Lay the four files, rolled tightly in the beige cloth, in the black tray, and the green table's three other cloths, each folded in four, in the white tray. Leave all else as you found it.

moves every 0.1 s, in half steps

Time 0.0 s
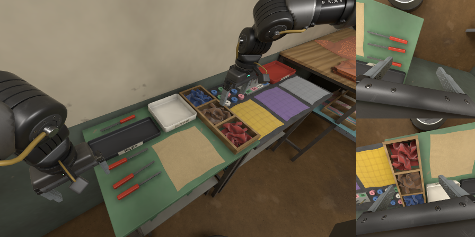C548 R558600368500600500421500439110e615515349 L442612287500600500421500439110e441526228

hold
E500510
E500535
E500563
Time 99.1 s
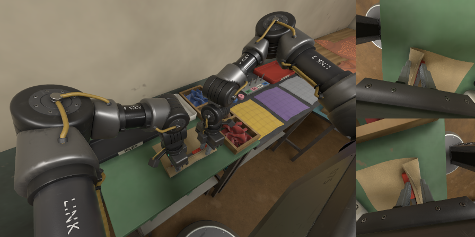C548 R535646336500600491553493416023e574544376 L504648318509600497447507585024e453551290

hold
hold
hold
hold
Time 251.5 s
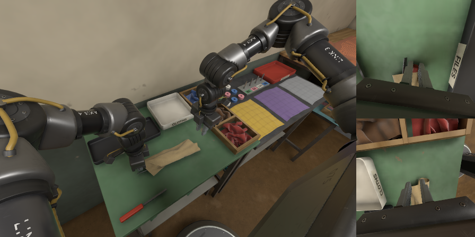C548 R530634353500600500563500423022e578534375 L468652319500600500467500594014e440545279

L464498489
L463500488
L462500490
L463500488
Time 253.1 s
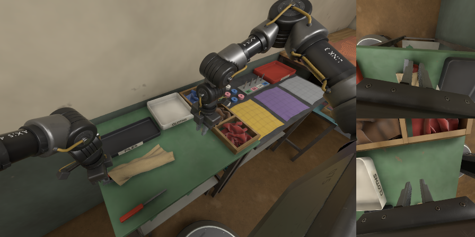C548 R530634353500600500563500423022e578535375 L440649306500600500458500591014e423544258

L501492479500482500500
L513496475500484500500
L523498465500486500500
L531498456500486500500
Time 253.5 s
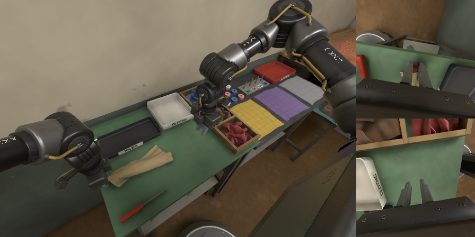C548 R530634353500600500563500423022e578535375 L441648302500600500450500586014e421544254

R501498498 L537500450500486500500e490494479
L541500448498488499500
L542500449498490499500
L537500453498492499500
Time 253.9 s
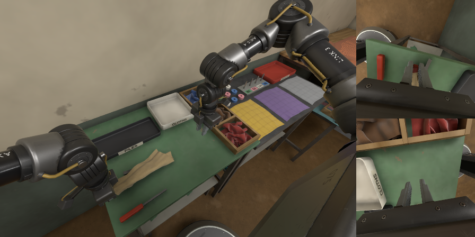C548 R531634353500600500563500423022e578534375 L450648290499600500441500581014e419544250

L531500458501494498500
L522502469501496498500
L516504479
L510510488
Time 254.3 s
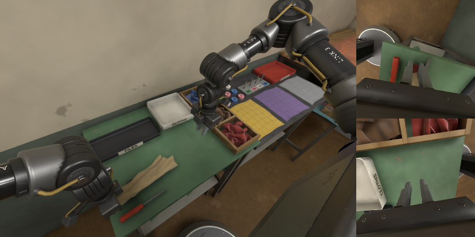C548 R531634352500600500563500423022e578534375 L455648283500600501439500579014e418545248

L508516491
L506518494
L503516495
hold
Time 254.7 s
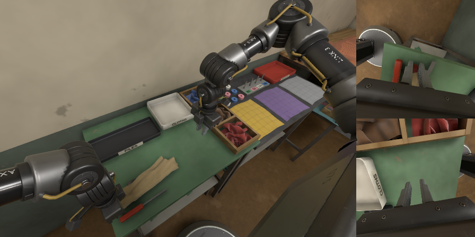C548 R531634353500600500563500423022e578534375 L456652282500600500439500579014e418548249

L501502498
hold
hold
hold
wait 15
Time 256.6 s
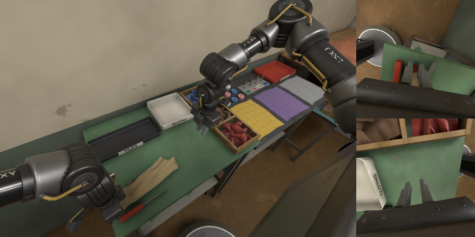C548 R531634353500600500563500423022e578534375 L456652281500600500439500579014e417548249

L500500500499498502510
L500500500499500502500
hold
L500498500500500500512
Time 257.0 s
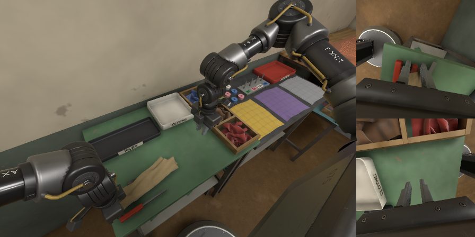C548 R531634353500600500563500423022e578534375 L456652282500600500439500579026e418548249

L500494500
L500486500e505484503
L502478501
L503470502
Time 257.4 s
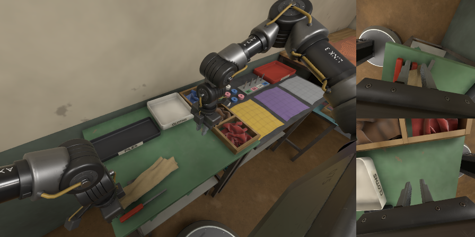C548 R531634353500600500563500423022e578534375 L456649282500600500439500579026e418545249

L502468504
R497500498 L500470504
R479500489 L498474511
R456502479500498500500e454498483 L495476518
